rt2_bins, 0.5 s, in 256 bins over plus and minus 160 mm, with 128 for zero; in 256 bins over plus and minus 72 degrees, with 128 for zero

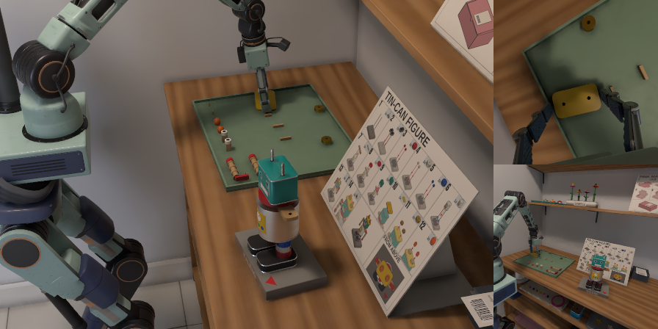R 583 293 32, 15 10 -98, -14 -98 -12, 108. Base. Camera 222 -1551 1012, 14 83 -54, 98 -18 -4

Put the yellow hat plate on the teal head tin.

0 128 128 128 128 128 128 139 128 128 128
